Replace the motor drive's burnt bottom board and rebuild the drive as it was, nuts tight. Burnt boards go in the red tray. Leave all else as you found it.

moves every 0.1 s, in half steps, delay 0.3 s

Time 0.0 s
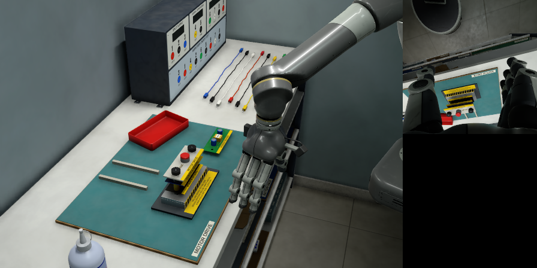C534 R540690480500600500436500423152t500408676i530590678m500590678r470590678e624584516

hold
B504500505
B513500517
B525501532
R496502501 B536501547
R498502499 B544502557
B550503565
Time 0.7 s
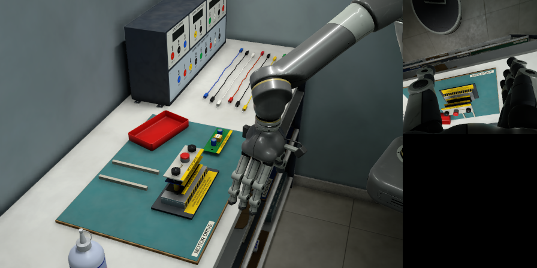C534 R539690477500600500439500421152t500408676i530590678m500590678r470590678e622584517

R501500498 B552503567
B551503565
B547503560
B539502551
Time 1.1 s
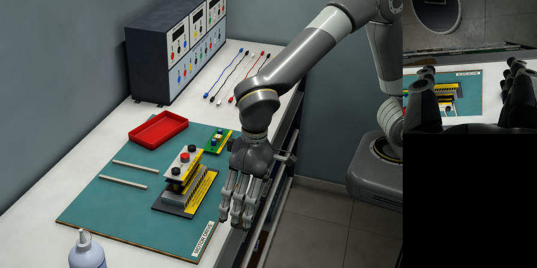C534 R528690463500600500457500410152t500408676i530590678m500590678r470590678e600584519

B529501537
R502498501 B518501522
hold
R501498502
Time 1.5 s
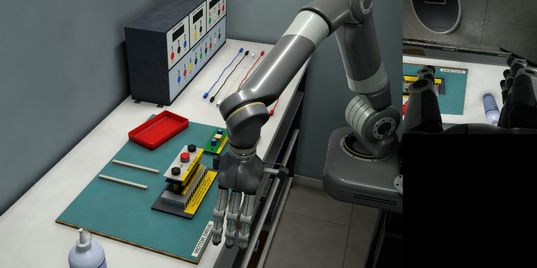C534 R522690450500600500472500404152t500408676i530590678m500590678r470590678e585584517

hold
hold
hold
Ri500501500r500501500
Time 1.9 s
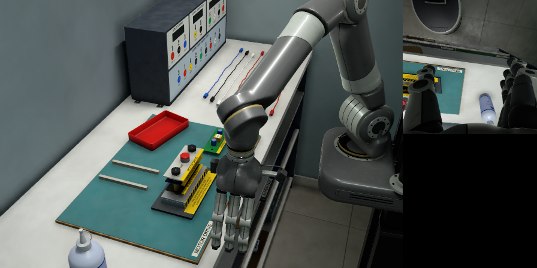C534 R522690449500600500473500404152t500408676i530590678m500590678r470590678e583584517

Ri500508497r500508497
Ri500517491r500517491
Ri500528483r500528483
hold
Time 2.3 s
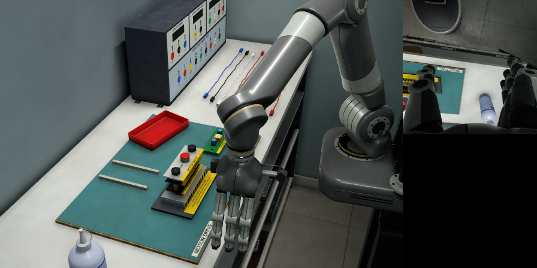C534 R521690449500600500473500404152t500408676i530591678m500590678r470591678e583584517

Ri500517487r500517487
Ri500509493r500509493
hold
hold
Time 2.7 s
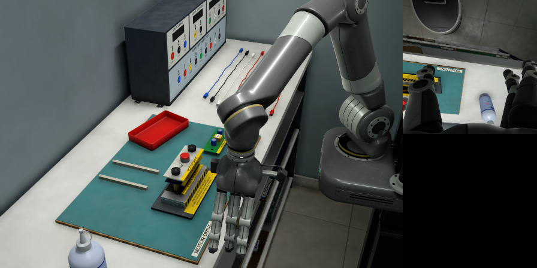C534 R521690449500600500473500404152t500407676i530619661m500590678r470619661e583584517

R496498515t500506500m500494500
R490498537500502500500t500512500m500488500
R481496567500506500500t500511500m500489500
R472494594500508500500t500510499m500490499
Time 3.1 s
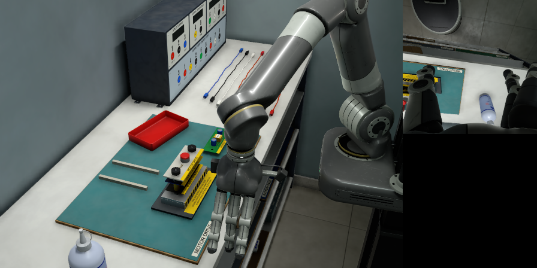C534 R521690450500600500473500404152t500409676i530625657m500589678r470625657e584583517

R468494609500508500500t500508499m500489499
R465494617500508500500t500507500m500489500
R465494617501508498500t500506500m500488500
R465494617501508498500t500507500m500487500
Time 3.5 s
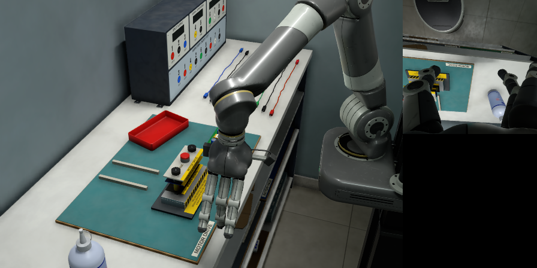C534 R515689469500600500468500405128t500422676i530625657m500573678r470625657e589581523

R465496617502508501500t500507500m500488500
R466494615502508501500t500508499m500488500
R467494611502508501500t500508499m500488500
R468494601502508501500t500509500m500488500
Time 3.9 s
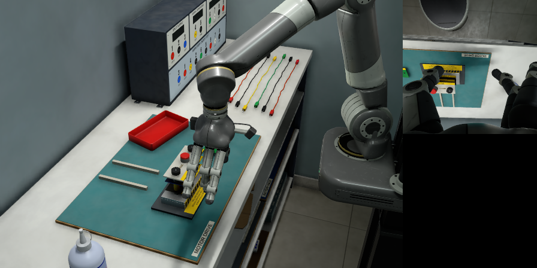C534 R507688496500600499463499407105t500430676i530625657m500558678r470625657e592580529

R478496573t500509500m500488500
R487498546500504500500t500510500m500488500
R495498519t500510500m500488500
R496500505t500510500m500490500
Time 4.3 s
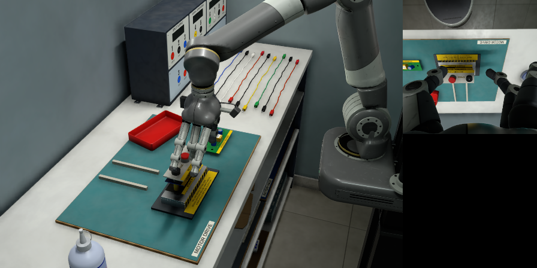C534 R501687516500600500458500409085t500438676i530625657m500546678r470625657e591580532

Rt500512500m500495500
Rt500512500m500497500
Rt500512500
Rt500512500
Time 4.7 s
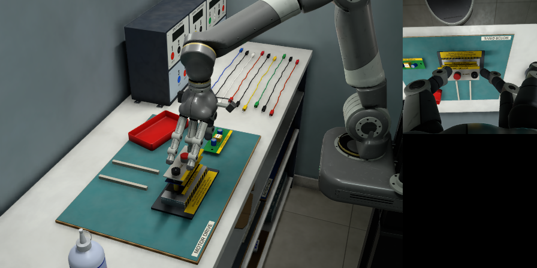C534 R499687520500600499457499410061t500449676i530625657m500533678r470625657e590580534

Rt500502499m500495499
Rt500510498i500497503m500481495r500497503
R500500500500502500500t500502500i500499500m500499500r500499500
R498500506502516501500t500511498i500498502m500490497r500498502
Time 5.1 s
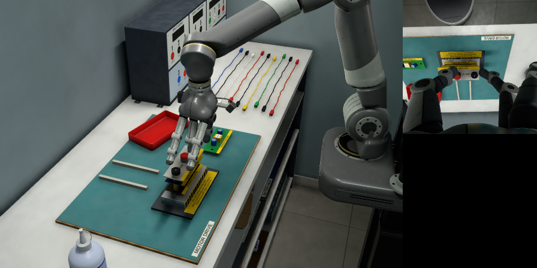C534 R499687520500600499457499410046t500462676i530625657m500531678r470625657e590580534

R495500511502536499500t500502501i500502498m500510503r500502498
R489504518500564500500m500508502
R485508525500588500500
R483506531500600500500i500503498r500502498
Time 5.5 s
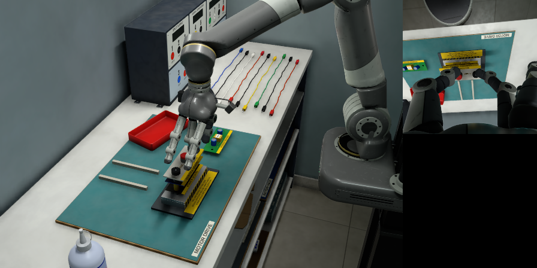C534 R499687521500600501445501417029t500469675i530624658m500521676r470624658e589580533

R483506531500604500500r500504497
R484508529500606500500i500502498
R484508529500606500500r500502498
R481506530501606502500
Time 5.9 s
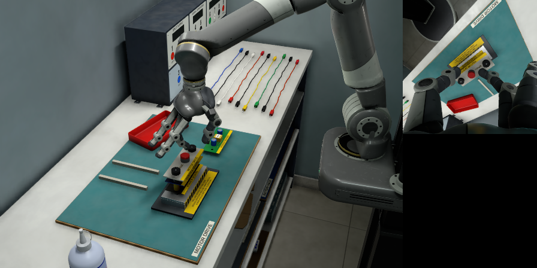C534 R495688527501600500403501476040t500467676i530624658m500530678r470623659e586581534

R483506531501602502500
R484510527500596500500
R485514523500586500500
R489522518502560501500
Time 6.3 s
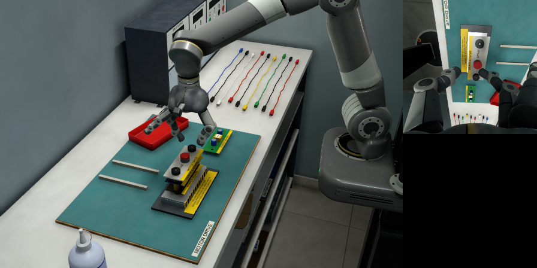C534 R491690534500600500416500554040t500467676i530625657m500530678r470625657e582583533

R495528509501532502500
R499518504499514502500
hold
hold
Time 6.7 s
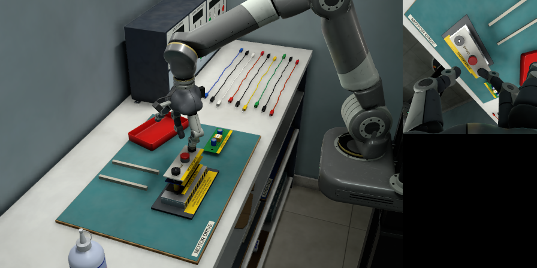C534 R489695537500600500451500587040t500467676i530625657m500530678r470625657e578584533

hold
hold
R495504505t500501500m500499500
R489512509
R492526508
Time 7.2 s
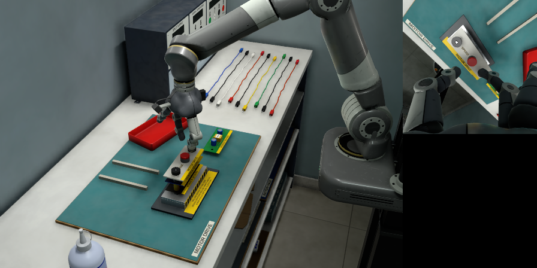C534 R489695538500600500452500588040t500467676i530625657m500530678r470625657e578585533

R497538503
R502546501
R500550500t500504500m500496500
R500542500t500505500m500495500
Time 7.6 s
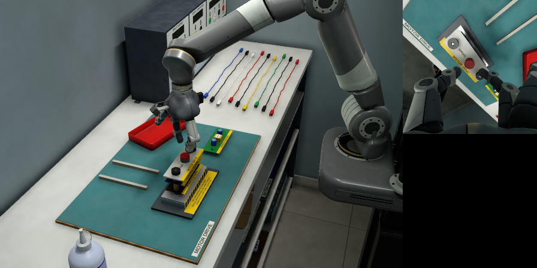C534 R487699539500600500452500588038t500468676i530625657m500530678r470625657e576586533

R500532500t500505500m500495500
R500514500t500505500m500495500
Rt500502500m500495500
Rt500499500m500495500
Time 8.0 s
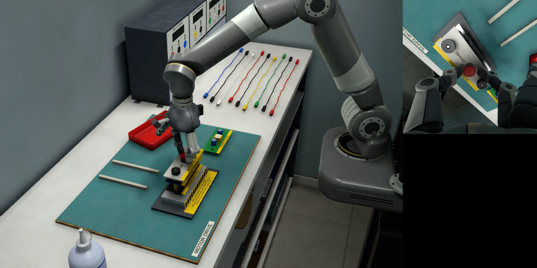C534 R487710539500600500452500588030t500472676i530625657m500525678r470625657e571588534

Rt500506498i500499501m500492497r500499501
Rt500517494i500494505m500476490r500494505
Rt500528489i500493506m500463481r500493506
R502500501t500530487i500493506m500459478r500493506
Ri500492506m500459477r500492506
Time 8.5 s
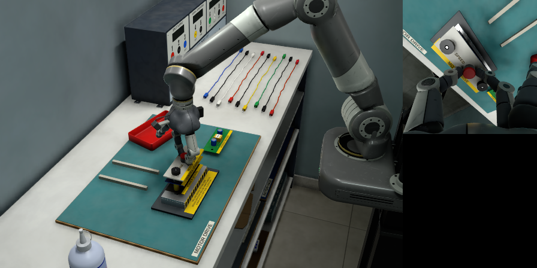C534 R487710539500600500452500588025t500473676i530624657m500521678r470624657e571588534

Rt500529487i500492506r500492506
Ri500492506r500492506
Ri500492505r500492505
R499494502i500492505r500492505
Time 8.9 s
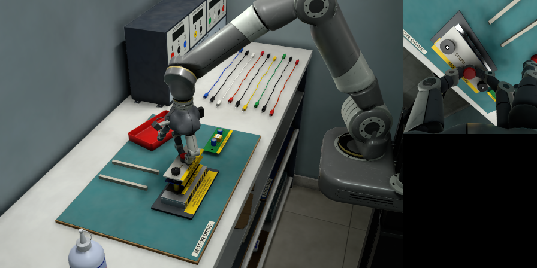C534 R487711539500600500452500588022t500476675i530614666m500521677r470614666e571588534

R499488502
R502482501i500494503r500493504
R500480500
R500480500i500495502
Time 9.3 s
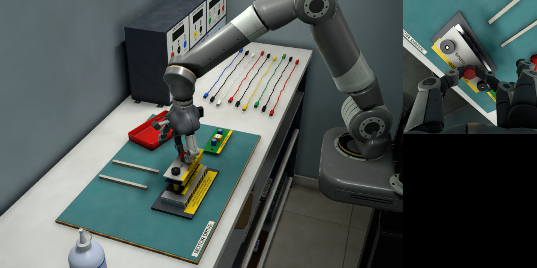C534 R487710539500600500452500588022t500476675i530605671m500521677r470606671e571588534

R500480500i500495502r500497501
R500488500i500495502
R500496500r500498501
Rr500496501
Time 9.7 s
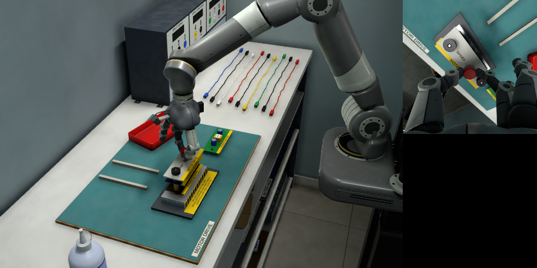C534 R487705539500600500452500588022t500476675i530599674m500521677r470600674e573587533

hold
Rt500526489i500499501m500461480r500497501
R500494500t500521492m500468486
R499486496500498500500t500518493m500473488
R492480475500486500500t500515494i500499500m500476490
R484478452500474500500t500514495m500478491
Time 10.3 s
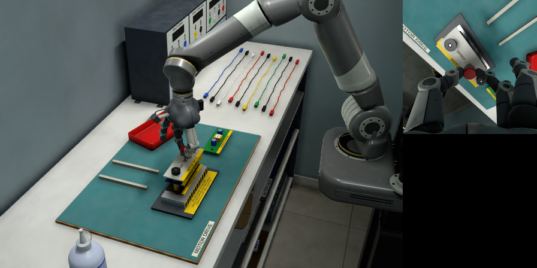C534 R487704539500600500452500588022t500476675i530595676m500521678r470594676e573587533

R480486438501466498500t500512496m500480492
R477496431501462498500m500482493
R472500420500456500500t500511497
R471504411499452502500m500483494
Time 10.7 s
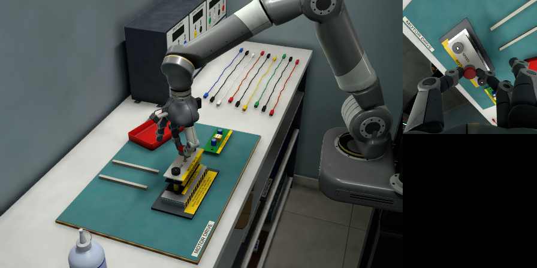C534 R485700533500600500443500582023t500475675i530594677m500521678r470594676e574587532

R472524413500452500500t500510497
R474550422500458500500m500484494
R480576445498470499500
R490594468498482501500
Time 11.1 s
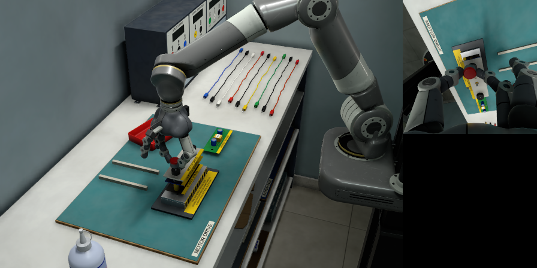C534 R479701513500600501416500555023t500475676i530594676m500522678r470594676e566591527

R497604487499492502500
R499602498499498502500t500510497
R500590500m500485495
R501572502
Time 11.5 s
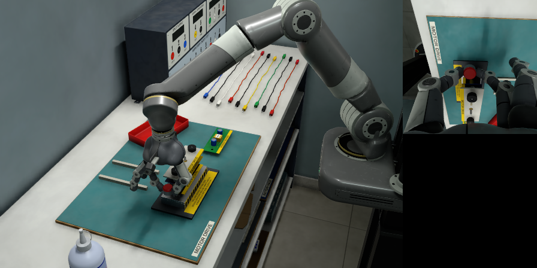C534 R476719502501600501407501536024t500475676i530594676m500522678r470594676e555600524

R501546502
R502524501
R502510501
hold
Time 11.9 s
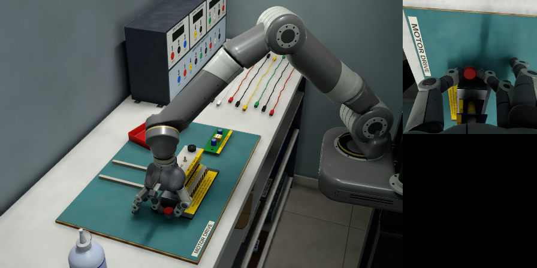C534 R475736502501600501407501536024t500475676i530594676m500522678r470594676e549605523

hold
hold
hold
R499500502t500505499m500492498
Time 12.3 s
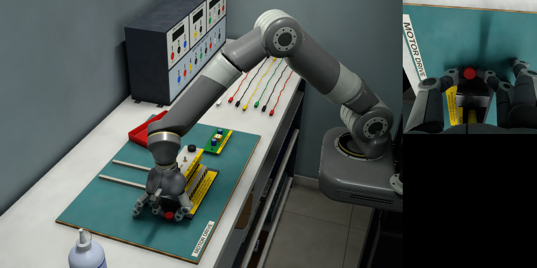C534 R476739502500600500407500536024t500475676i530594676m500522678r470594676e548606523

Rt500499500m500499500
R499498502t500498500m500501500
R500496500t500497500m500503500
R500482500t500497500m500504500
R500464500t500495500i500509496m500506500r500509496
R500438500t500496500i500519489r500517491
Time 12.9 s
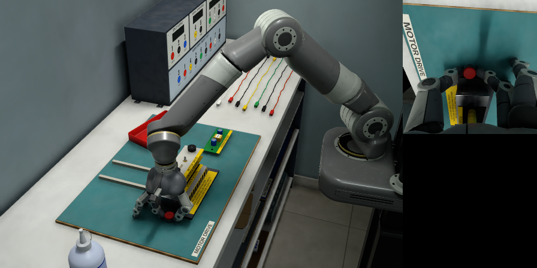C534 R476739502500600500407500536027t500473676i530594676m500523679r470594676e548606523

R502416501i500520489r500517491
R501404504500506500500i500519488r500516489
R504402509500516500500t500501500i500513491m500500499r500515489
R508408525501536498500t500501500i500508493r500512491
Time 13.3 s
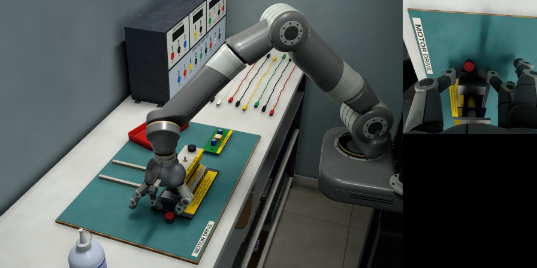C534 R475728502500600500407500536037t500469676i530606670m500529679r470605671e552603523

R511420542501558498500i500505496
R513450551501572498500i500504496r500502498
R514482554501574498500i500504496r500502498
R513500551500570500500i500502498
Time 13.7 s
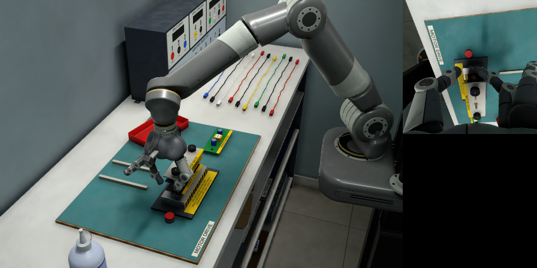C534 R477707506500600500416499555037t500469676i530621660m500529678r470623658e562594524

R511502544500564500500
R511506536500552500500
R508510525500536500500
R505508514500518500500r500503497
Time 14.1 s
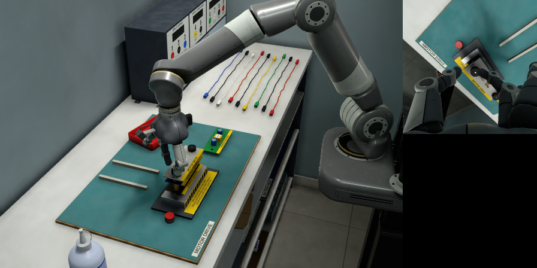C534 R479703518500600500458500591037t500469676i530625657m500529678r470622659e568590525

hold
hold
hold
hold
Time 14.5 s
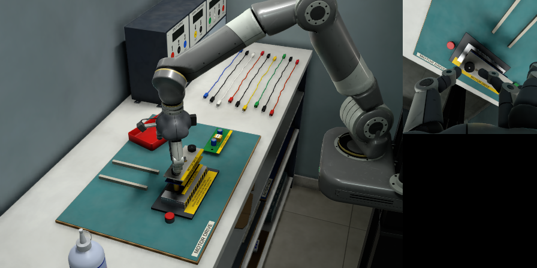C534 R481705523500600500480500598037t500469676i530625657m500529678r470622659e569590526

R498510499
R500520500t500505500m500497501r500503497
R500526500m500490501
R500524500t500505500m500490500
R500514500t500505500m500494500r500503497
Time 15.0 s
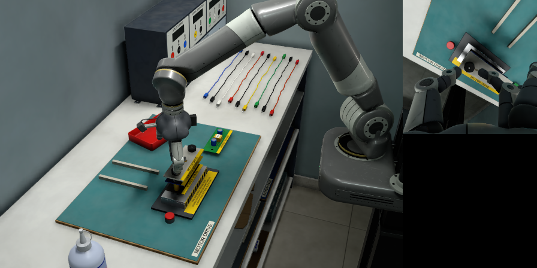C534 R481705522500600500480500598037t500469676i530625657m500529678r470622659e568590526

Rt500502500
Rt500508498i500497503m500488496r500502498
Rt500515494i500493506m500476490r500498501
Rt500519492i500493506m500471486r500495504
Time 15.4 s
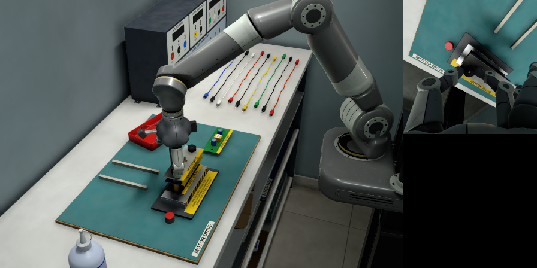C534 R481710522500600500480500598024t500474676i530625657m500522679r470621660e566591525

Rt500517493i500492506m500474488r500493505
R500498500500498500500t500517494i500492506m500474489r500495504
R500498500500480500500i500492506r500497502
R500500500500458500500i500492505m500473489r500499500
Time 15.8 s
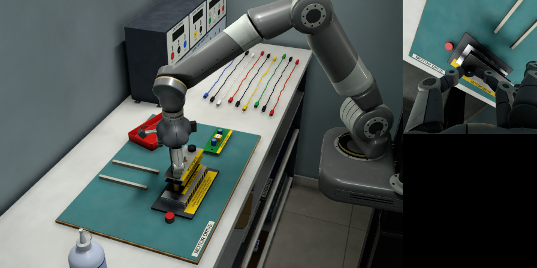C534 R481710522500600500480500598021t500476675i530619662m500520678r470614666e566591525

R500500500500444500500i500492505
R500500500500442500500i500492505m500474489r500501499
R500500500500462500500i500492505
Rt500516494i500493504m500475489
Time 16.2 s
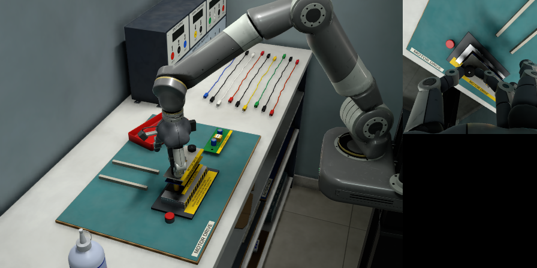C534 R481710522500600500459500591021t500476675i530609669m500520678r470606672e566591527

hold
hold
R500498500500456500500i500498501m500476490
R500498500500410500500
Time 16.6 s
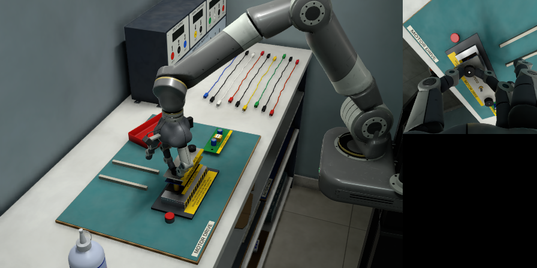C534 R481710522500600500439500579021t500476675i530601674m500520678r470603673e566591528

R500500500501394498500t500515495i500498501
R500500500501394498500
R500498500498396499500
R502498501498396499500i500499500
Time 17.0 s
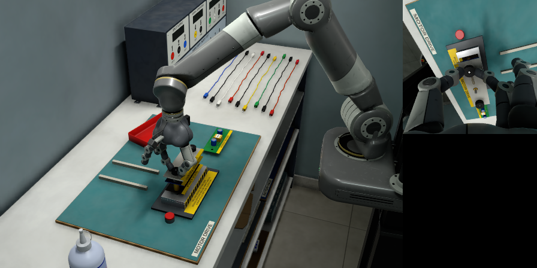C534 R481710522500600500416499555021t500476675i530598675m500520678r470603673e566591530

R502500501500394500500
R502500501500394500500
R502500501501396498500i500498501e495506532
R502500501501396498500
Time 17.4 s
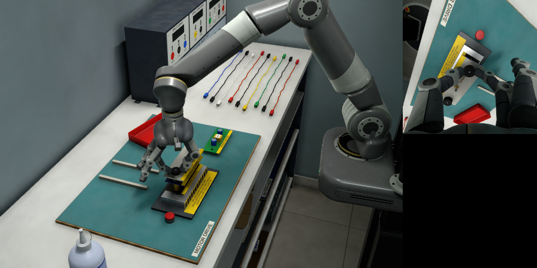C534 R481710522500600500403500477021t500476676i530597676m500520678r470603673e565592535

R502498501500396500500
R502500501500394500500
R501500502501394498500
R501500502501396498500
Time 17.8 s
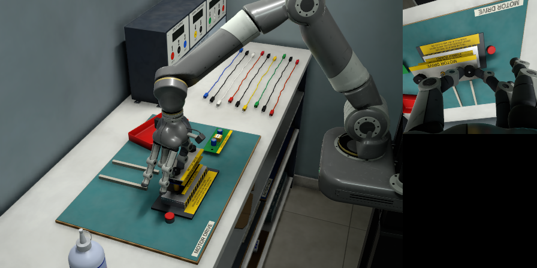C534 R481710522500600500451500413021t500476676i530595676m500520678r470603673e565593542

R501500502500396500500m500477491
R501498502500396500500
R501500502500398500500
R499500502500416500500
